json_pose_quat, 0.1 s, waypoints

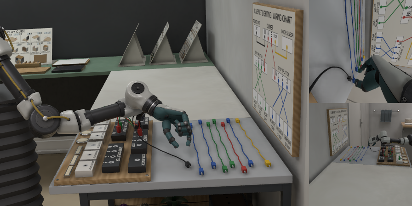R 497 -579 879, -18 -72 -67, 97 -24 0, 12, tips 15 28 124, 15 66 125, 6 43 74, -10 40 66, -21 39 60. Base. Camera -210 -1708 1363, 46 85 -25, 87 -49 -6
{"arm": {"position": [0.497, -0.579, 0.879], "rotation": [0.251, 0.718, 0.565, -0.320], "gripper": 0.012, "thumb": [0.015, 0.028, 0.124], "index": [0.015, 0.066, 0.125], "middle": [0.006, 0.043, 0.074], "ring": [-0.010, 0.040, 0.066], "little": [-0.021, 0.039, 0.060]}, "base": [0.000, 0.000, 0.000]}

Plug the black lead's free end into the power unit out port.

{"arm": {"position": [0.496, -0.578, 0.875], "rotation": [0.249, 0.719, 0.564, -0.321], "thumb": [0.015, 0.027, 0.124], "middle": [0.006, 0.043, 0.073], "ring": [-0.010, 0.040, 0.065], "little": [-0.021, 0.039, 0.059]}}
